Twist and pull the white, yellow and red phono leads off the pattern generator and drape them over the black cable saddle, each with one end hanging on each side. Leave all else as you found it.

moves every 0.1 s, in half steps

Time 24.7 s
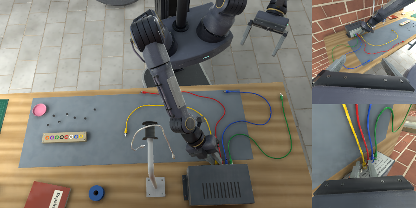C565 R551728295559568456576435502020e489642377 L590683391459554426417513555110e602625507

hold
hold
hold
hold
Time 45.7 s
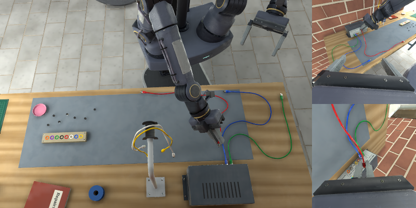C565 R551708310550565443569430482010e495625399 L590683391459554426417513555110e602625507

R474420501506538505500
R464420496506538503500
R453426491506538501500
R447428486504540500500
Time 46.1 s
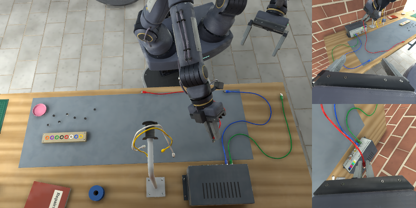C565 R543692308532569435562433460010e511622417 L590683390459554426417512555110e602625506

R443428484504540502500
R441428485504538500500
R439428485504538500500
R437428485506540501500
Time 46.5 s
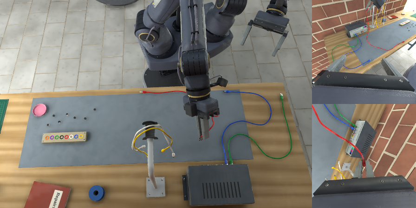C565 R531676305512571431548435442010e524625423 L590683391459554426417513555110e602625506

R443426486506538499500
R447422488504538498500
R449414490504538498500
R453414491506536497500
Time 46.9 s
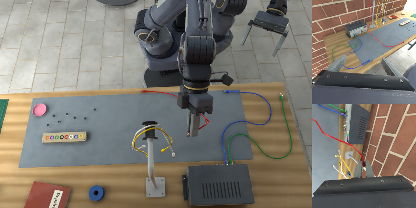C565 R520659302494574433529437428010e530630419 L590683391459554426417512555110e602625506

R451414490507536495500
R445418490507538493500
R439434489507536491500
R425448488505534489500
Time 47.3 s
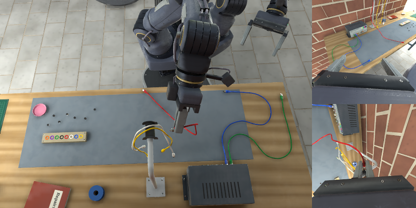C565 R508643300481578441504440420010e525632406 L590683391459554426417513555110e602625507

R410466492506530487500
R400478497506526483500
R398498499502516478500e443492471
R400518499499506476500
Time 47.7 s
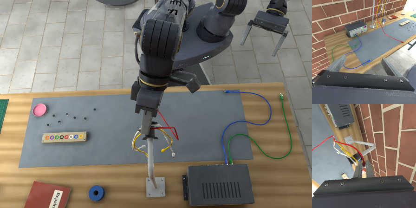C565 R487641298483583446483444419010e512631396 L590683391459554426417512555110e602625507

R411544500497502473500
R426564500495502471500
R444584500495502471500
R458596501495502471500e481488510
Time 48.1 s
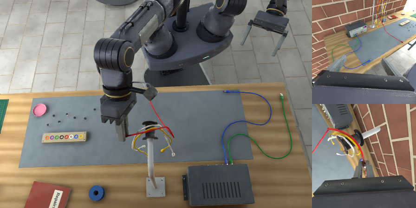C565 R472656298500583444470447421010e504627399 L590683391459554426417513555110e602625507

R472602501499502474500
R482604500501500474500
R486606500503498474500
R492606503503498474500
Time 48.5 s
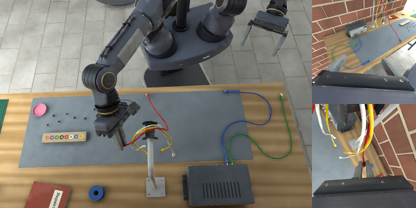C565 R469679297517582445461454420010e499626398 L590683390459554426417513555110e602625506

R498606504502498478500e477512473
R506604503502498482500
R512606501504498484500
R514604502504498484500
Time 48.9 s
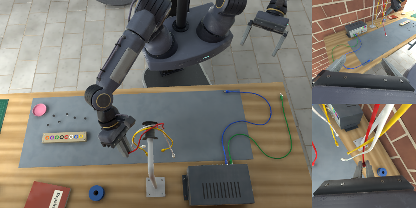C565 R470702297529580447456462419010e494630392 L590683390459554426417512555110e602625506

R516594502501498488500e490524465
R518580502501498492500e495524469
R516556504501498494500e498518478
R510532503
